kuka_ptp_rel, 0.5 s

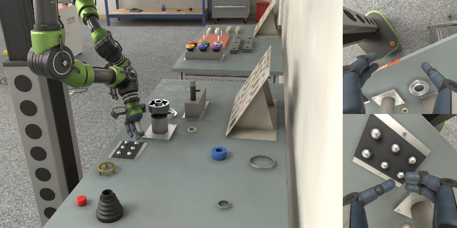R joints -62 -13 84 -33 -93 -54, 238 -47 34, 0 0 -100, -53 85 1, 16, tips 0 -17 128, 12 16 129, -12 16 129. L joints -58 -51 114 -39 -79 -60, 135 260 101, 0 0 -100, 65 76 0, 87, tips 0 53 145, 12 -51 147, -12 -51 147. Torso joints 837. Base. Camera 523 -1303 706, -11 91 -41, 99 9 -5

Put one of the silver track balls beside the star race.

R: PTP_REL {A1 0.07, A2 1.50, A3 -4.85, A4 -0.02, A5 2.84, A6 1.79}
R: GRIP(20.7)
L: PTP_REL {A1 -0.06, A2 0.01, A3 0.00, A4 0.02, A5 -0.04, A6 0.04}
L: GRIP(87.4)
